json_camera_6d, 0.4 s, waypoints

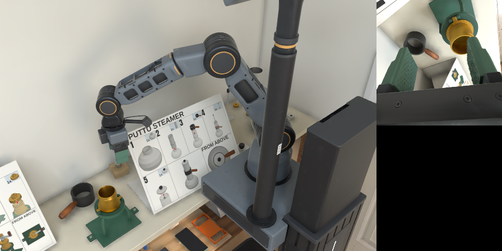R -218 82 1191, 3 81 59, 43 52 -73, 68. Base. Camera 1040, -2 -80 -60
{"arm": {"position": [-0.218, 0.082, 1.191], "rotation": [0.902, -0.277, 0.331, 0.431, 0.524, -0.734], "gripper": 0.068}, "base": [0.000, 0.000, 0.000]}

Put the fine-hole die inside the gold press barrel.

{"arm": {"position": [-0.153, -0.043, 1.235], "rotation": [0.953, -0.202, 0.227, 0.303, 0.561, -0.771], "gripper": 0.068}, "base": [0.000, 0.000, 0.000]}
